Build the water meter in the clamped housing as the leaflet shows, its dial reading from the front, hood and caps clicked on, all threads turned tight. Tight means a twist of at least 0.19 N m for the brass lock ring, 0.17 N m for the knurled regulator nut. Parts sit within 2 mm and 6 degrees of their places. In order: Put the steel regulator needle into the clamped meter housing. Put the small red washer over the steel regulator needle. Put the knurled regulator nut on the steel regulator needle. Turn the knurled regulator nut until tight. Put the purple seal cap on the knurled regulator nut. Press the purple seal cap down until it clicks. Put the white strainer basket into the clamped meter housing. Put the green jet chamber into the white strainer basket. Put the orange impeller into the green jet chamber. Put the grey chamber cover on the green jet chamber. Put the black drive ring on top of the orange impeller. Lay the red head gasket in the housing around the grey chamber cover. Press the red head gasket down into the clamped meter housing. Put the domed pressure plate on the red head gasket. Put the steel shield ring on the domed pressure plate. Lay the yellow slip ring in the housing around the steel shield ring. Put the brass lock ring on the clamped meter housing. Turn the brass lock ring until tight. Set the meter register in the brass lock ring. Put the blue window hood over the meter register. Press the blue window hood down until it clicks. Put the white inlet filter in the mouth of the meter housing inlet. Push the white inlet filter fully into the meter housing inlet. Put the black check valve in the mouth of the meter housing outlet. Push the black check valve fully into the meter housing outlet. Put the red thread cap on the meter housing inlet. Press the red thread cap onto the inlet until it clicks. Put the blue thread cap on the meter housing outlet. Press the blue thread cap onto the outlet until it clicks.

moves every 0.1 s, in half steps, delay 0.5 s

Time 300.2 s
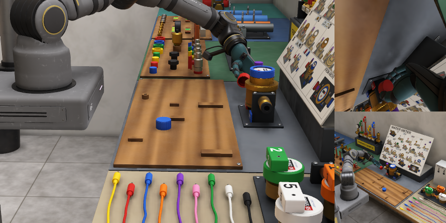C519 R552595597479518404582557493026t512519604i519556605m505558605e475540615

hold
hold
hold
hold
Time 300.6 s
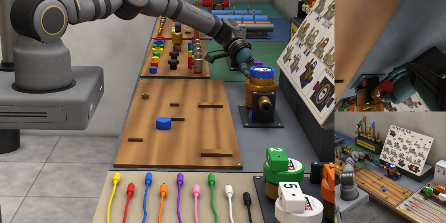C519 R558595596492503400573569496026t512519604i519556605m505558605e477546613

hold
R500500496
R500500492502502500500
R499500486504504500500
R499500484
R499500482
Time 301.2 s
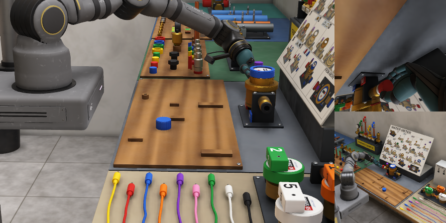C519 R558595595496500400571571497026t512519604i519556605m505558605e477546613

R499500482502502500500
R499500480
R499500480
R499498482t501515496i499492497m501494498
R499498486t500506499i500497499m500497499
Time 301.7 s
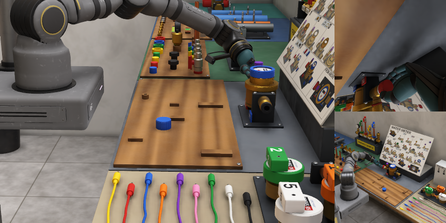C519 R558595594494501400571571497026t512519604i519556605m505558605e478545613

R501498488t500499500i500501500m500501500
Rt500499500i500501500
Rt500499500i500502500m500502500
Rt500498500i500502500m500502500
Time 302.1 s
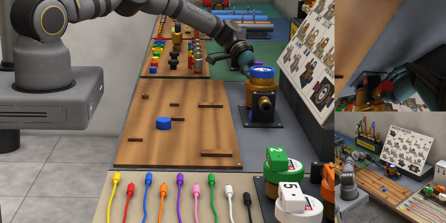C519 R558596592493502400571571497026t512519604i519556605m505558605e478544612

Rt500497500i500504500m500504500
Rt500497500
Rt500499500i500504500
hold
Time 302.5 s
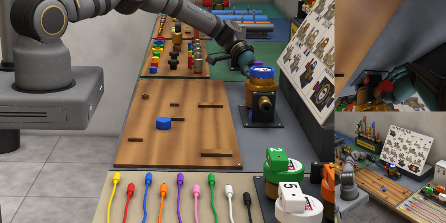C519 R558595590493502400571571497030t512517605i520558605m505559605e477542613

Rt501501500
hold
hold
R501498512498498500500m500501500
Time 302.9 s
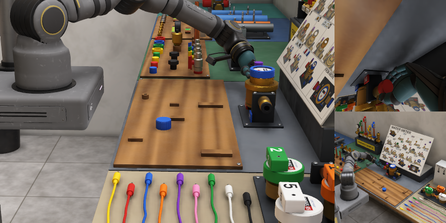C519 R558595590493502400571571497037t512514605i520562605m505563605e477542612

R501498524496496500500t500503500i500498500m501498500
R501498524t500509500i500492500m501492500
R501498516496496500500t500512500i500489500m500489500
Rt500501500i500501500m500501500
Rt500508498i500497499m500497499
R500500498500500500500t501509498i500496499m500496499
Rt500503500i500496500m500496500
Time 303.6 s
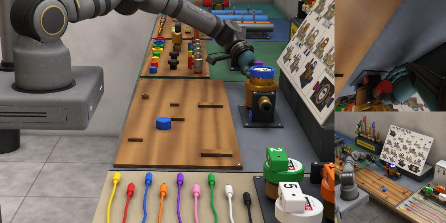C519 R558595591494501400571571497036t513515605i520564605m505563605e477543613

Rt500500501i500497501m500497501
Rt499497501i500501501m500501501
Rt500506498i499497499m500497499
Rt499500500i500498500m500498500
